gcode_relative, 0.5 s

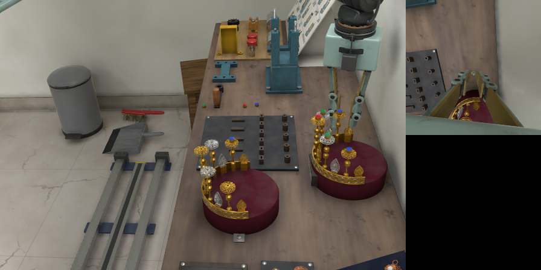R 856 547 57, -1 -1 -100, 97 -26 -1, 25. Camera 657 -476 730, -13 81 -57, 99 11 -8

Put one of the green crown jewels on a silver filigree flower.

G91 G1 X0.2 Y-1.4 Z-4.3
